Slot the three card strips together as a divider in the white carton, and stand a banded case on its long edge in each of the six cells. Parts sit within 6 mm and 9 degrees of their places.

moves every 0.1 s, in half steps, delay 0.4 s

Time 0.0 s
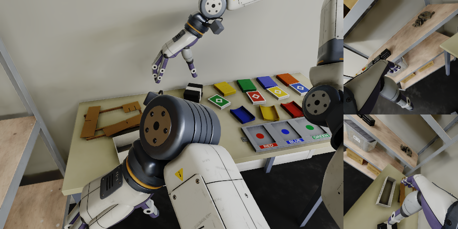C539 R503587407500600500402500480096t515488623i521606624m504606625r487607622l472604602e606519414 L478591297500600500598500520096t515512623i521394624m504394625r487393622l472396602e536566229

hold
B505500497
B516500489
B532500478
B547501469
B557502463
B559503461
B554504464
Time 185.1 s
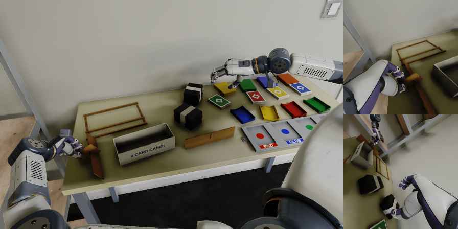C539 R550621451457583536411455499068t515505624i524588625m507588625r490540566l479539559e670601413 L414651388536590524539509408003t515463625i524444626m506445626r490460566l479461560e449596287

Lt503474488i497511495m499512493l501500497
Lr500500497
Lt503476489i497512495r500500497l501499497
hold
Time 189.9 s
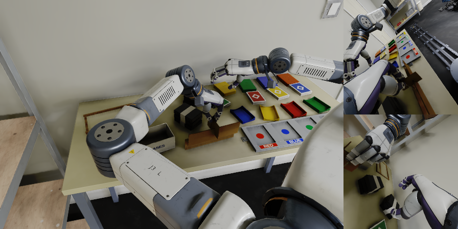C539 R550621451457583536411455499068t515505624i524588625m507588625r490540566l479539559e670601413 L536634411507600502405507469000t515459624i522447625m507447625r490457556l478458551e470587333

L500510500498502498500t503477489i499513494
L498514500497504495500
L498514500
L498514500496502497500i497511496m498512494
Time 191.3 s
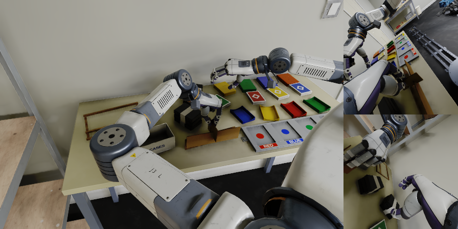C539 R550621451457583536411455499068t515505624i524588625m507588625r490540566l479539559e670601413 L535638410510599500405509471000t516460624i525448626m507447625r490457556l478458551e471591334

L500502500502494498500t503476490i496511495
L500502500502494498500
hold
L500500500500496500500
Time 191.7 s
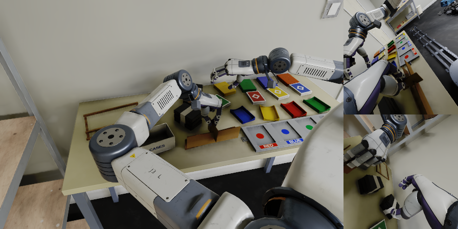C539 R550621451457583536411455499068t515505624i524588625m507588625r490540566l479539559e670601413 L535638410511599501406510469000t516460624i525448626m507447625r490457556l478458551e470591333

L500500500500498500500
hold
hold
hold
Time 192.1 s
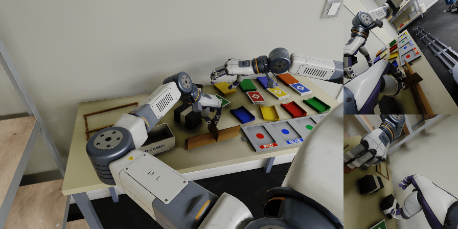C539 R550621451457583536411455499068t515505624i524588625m507588625r490540566l479539559e670601413 L535638411511599502407511466000t516460624i525448625m507447625r490457556l478458551e469591332

L500502498i496512494
L498506498
L498510500502500500500e500498502
L500510500
L500510500
L500508500
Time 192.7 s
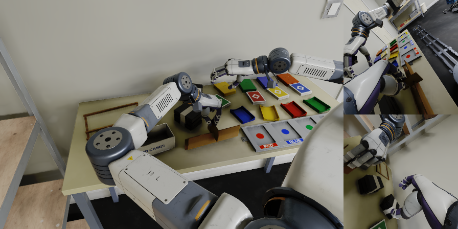C539 R550621451457583536411455499068t515505624i524588625m507588625r490540566l479539559e670601413 L535639410511599502407511465000t516460624i524448625m507447625r490457556l478458551e469592332

hold
hold
hold
L500508500
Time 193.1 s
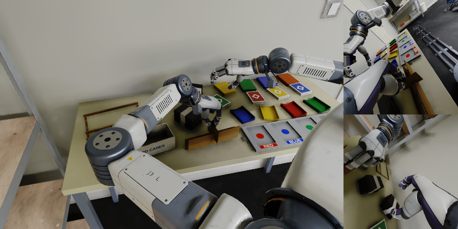C539 R550621451457583536411455499068t515505624i524588625m507588625r490540566l479539559e670601413 L535640410511599503407512466000t516460624i524447625m507447625r490457556l478458551e469592332

L500514500
L500518500
L500518500500502502500
L500518498
L502516498
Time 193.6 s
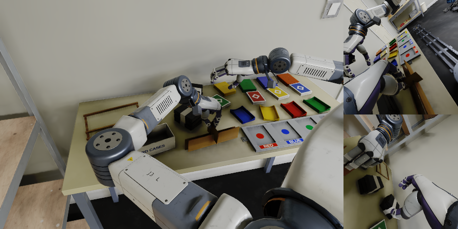C539 R550621451457583536411455499068t515505624i524588625m507588625r490540566l479539559e670601413 L535642410511599503407512466000t516460624i524447625m507447625r490457556l478458551e469593332

L502512500
L500510500
hold
hold
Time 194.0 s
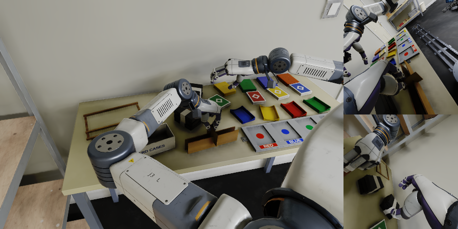C539 R550621451457583536411455499068t515505624i524588625m507588625r490540566l479539559e670601413 L535645410510599503406511466000t516460624i524447625m507447625r490457556l478458551e469594332

hold
hold
hold
hold
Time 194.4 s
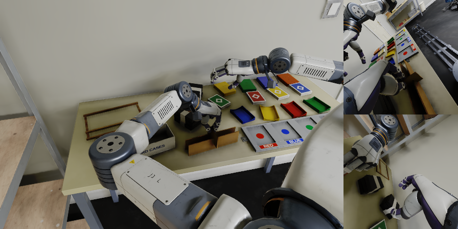C539 R550621451457583536411455499068t515505624i524588625m507588625r490540566l479539559e670601413 L535647410510599503406511466000t516460624i524447625m507447625r490457556l478458551e469595332

L500500502502502500500
hold
L500500502502500500500
hold
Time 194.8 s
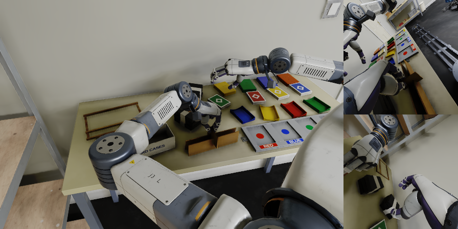C539 R550621451457583536411455499068t515505624i524588625m507588625r490540566l479539559e670601413 L535647410510599503406511466000t516460624i524447625m507447625r490457556l478458551e469595332

L500500500502500500500
hold
L500500500502500500500
L500500500502500500500
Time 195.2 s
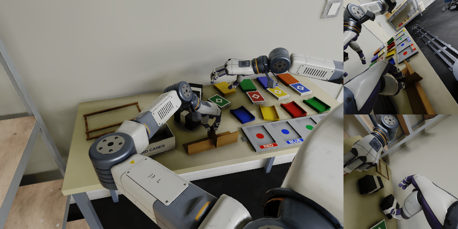C539 R550621451457583536411455499068t515505624i524588625m507588625r490540566l479539559e670601413 L535647411510599504406511467000t516460624i524448625m507447625r490457556l478458551e469595332

hold
L500500500502500502500
hold
hold
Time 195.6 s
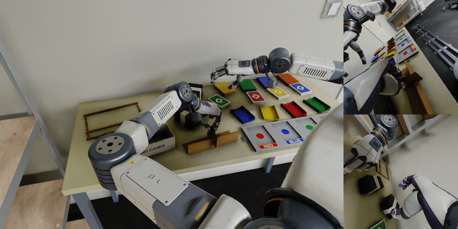C539 R550621451457583536411455499068t515505624i524588625m507588625r490540566l479539559e670601413 L535647411510599505406511467000t516460624i524448625m507447625r490457556l478458551e469595331

L497502504496500497500
L496502507493500496500
L495506513485500495500
L494508519477500493500
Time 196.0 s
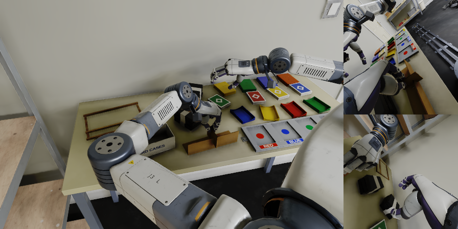C539 R550621451457583536411455499068t515505624i524588625m507588625r490540566l479539559e670601413 L535646411509599506406510467000t516460624i524448625m507447625r490457556l478458551e469595331

L493512523471500490500
L493514523469500490500
L493514523469500490500
L494514519471500490500
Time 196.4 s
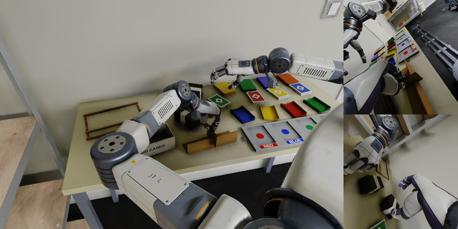C539 R550621451457583536411455499068t515505624i524588625m507588625r490540566l479539559e670601413 L534647412512599499406511466000t516460624i524447625m507447625r490457556l478458551e472596335

L495510515479500494500
L496506509487500495500
hold
hold
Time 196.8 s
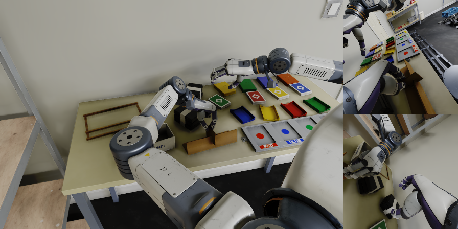C539 R550621451457583536411455499068t515505624i524588625m507588625r490540566l479539559e670601413 L533649416518596479407510464000t516460624i524448625m507447625r490457556l478458551e483599343

hold
L500502500t502482493i498509497m499510495
Lt501494498i499503499m500503498e500494502
Lt500501500i500499500m500499500
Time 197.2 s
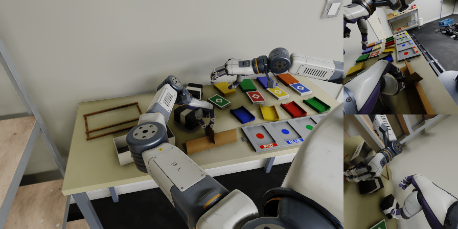C539 R550621451457583536411455499068t515505624i524588625m507588625r490540566l479539559e670601413 L533650417521593471407510464000t516460624i524448625m507447625r490457556l478458551e487600346

L500500500t500503500i500497500m500497500
Lt500505500i500494500m500495500
Lt500507500i500493500m500492500r500502504l500502504
Lt499505500m499495500r500501503l500501503
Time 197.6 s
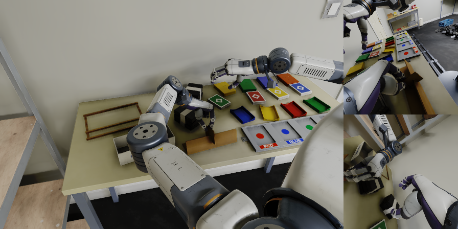C539 R550621451457583536411455499068t515505624i524588625m507588625r490540566l479539559e670601413 L533650417521593471407510464000t516461624i524446626m507446626r490457556l478458551e487599346

Lt499502500i500498500r500502507l501502506
Lr500500504l500500503
Lr500500504l500500503
Lr500500502l500500502
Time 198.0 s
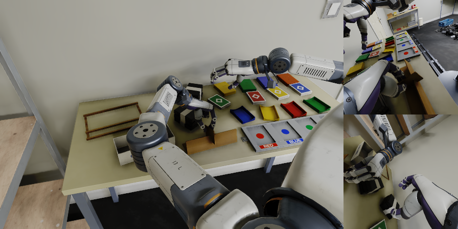C539 R550621451457583536411455499068t515505624i524588625m507588625r490540566l479539559e670601413 L533650417521593471407510464013t515467624i524440625m507439626r490458559l478459553e486599346

Lr500500502
hold
Lr500501502l501500501
L500498498498500500500
L504496493498502500500
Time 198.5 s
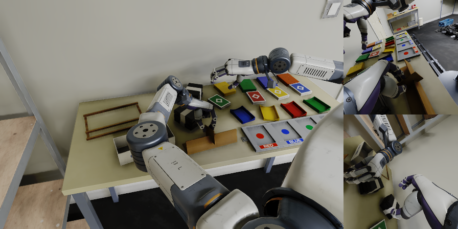C539 R550621451457583536411455499068t515505624i524588625m507588625r490540566l479539559e670601413 L533650417521593472407510464013t515467624i524439625m506439626r490459565l478460558e486599346

L505490485496504501500l500501501
L509486475496504501500
L509486475496504501500
L509488477496504499500
L505492485
hold
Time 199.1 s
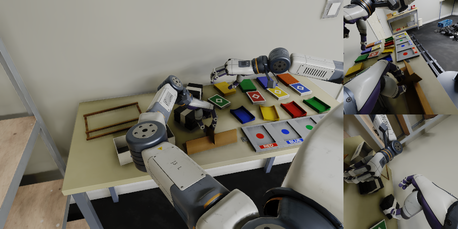C539 R550621451457583536411455499068t515505624i524588625m507588625r490540566l479539559e670601413 L533649415520593470407509465013t515467624i524439625m506439626r490460566l479461559e485598345

hold
L500500500
hold
Lt500495500i500505500m500506500
